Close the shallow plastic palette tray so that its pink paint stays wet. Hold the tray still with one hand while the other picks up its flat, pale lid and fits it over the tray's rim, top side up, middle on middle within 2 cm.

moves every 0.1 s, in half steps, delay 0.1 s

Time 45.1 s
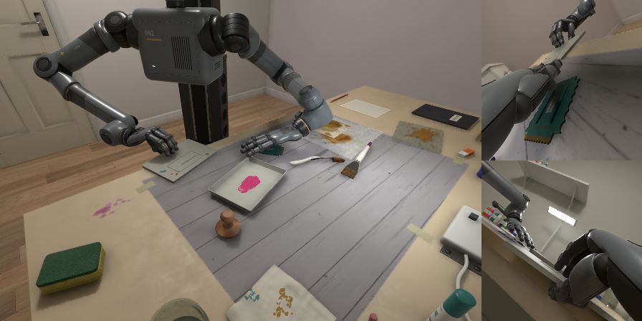C534 R443604418575558469554419477021t517528624i525566624m506564624r486563621e327556480 L523616424468594489589533530028t558397574i533358597m506347601r478356597e544568518

Rt500505500i500496500m500495500r501494499
Rt499500500i500496500m500498500r501494499
Ri500496500m500500499r500499499
R500500500t500500499i500496500
Ri500495500m500501500
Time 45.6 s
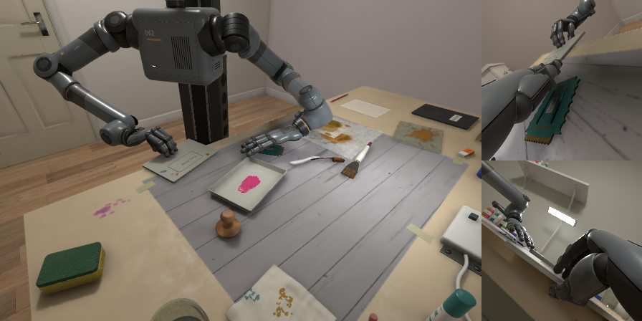C534 R443604418575558469554419477015t517528624i525560625m506561624r487557621e327556480 L523616424469594489589533530028t558397574i533358597m506347601r478356597e544568518

Rt501509498i500498499m500498500
Rt501516496i500495498m500496499r500499500
R500498500t502522493i499491496m500494498 L502504500
R502494500i499490496r500498499
R502488500502502502500t502518494i499489496m500493497r500497499
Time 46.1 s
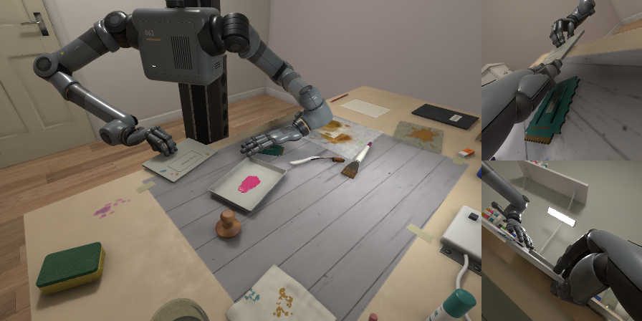C534 R443604418575558469553418478010t517533623i525559625m506561625r486557621e327556480 L523616424469594489589533530028t558397574i533358597m506347601r478356597e544568518

R502482500504502502500t501516495 L500502500
R502474498506502501500r500497499
R506468495506502501500 Lr501504505
R507464493506502501500
R509460493506504499500t502511497i499489496m500494498r500496498
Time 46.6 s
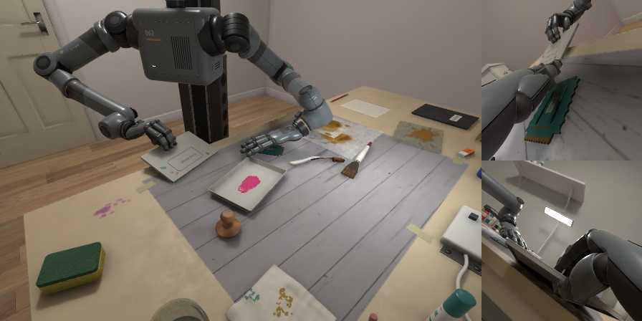C534 R444596417575559470553419473002t517539621i524558624m506558624r487556620e326556483 L523616424469594489589533530028t558397574i533358597m506347601r478355597e544568518

R513458491506504499500 Lr501504504
R519456486506504499500
R524454482506504499500t501509497i499490496m500496498 L502504500
R532454481506504499500i499490496m500496498
R530456481506504499500t501509497 Lr501504505
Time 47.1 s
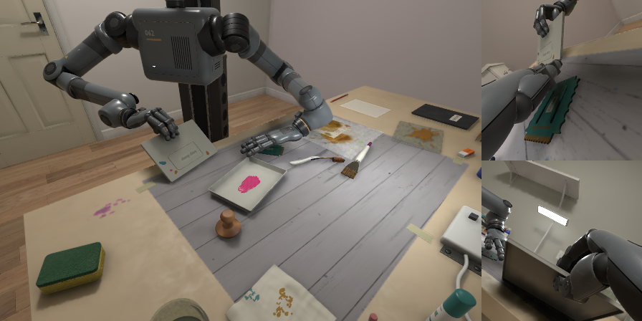C534 R450584414574560471551421467000t517541621i524556624m506555623r487554619e331568488 L523616424469594489589533530028t558397574i533358597m506347601r478355596e544568518

R521458484i499490496 L500502500
R511464489
R507474493i499489496
R506484497 Lr501504504
hold
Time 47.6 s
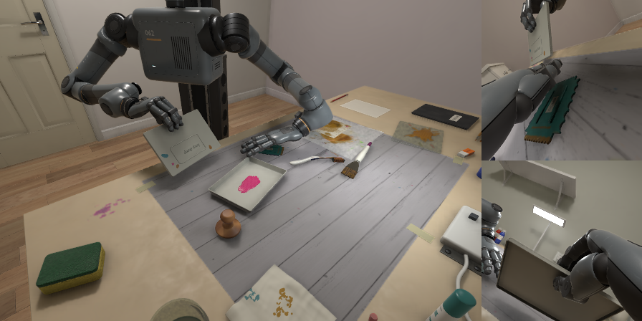C534 R453576411574561471551421465000t517540621i524555624m506555623r487554619e338576490 L523616424469594489589533530028t558397574i533358597m506347601r478355597e544568518

hold
R500500498 Lr501504505
hold
R502498498 Lr501505505
R512492495 Lr501504504
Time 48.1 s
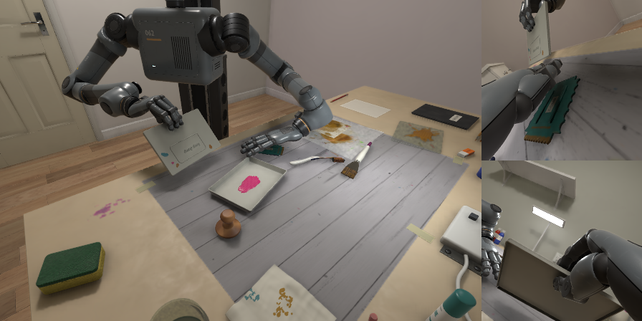C534 R453576411574560471551421465000t517540621i524555624m506555623r487554619e338576489 L523616424468594489589533530028t558397574i533358597m506347601r478356597e544568518

R521484488 Lr501504504
R534474481 Lr501504504
R547468471
R563468464500500500500
R574476457502498502500 Lr501505505
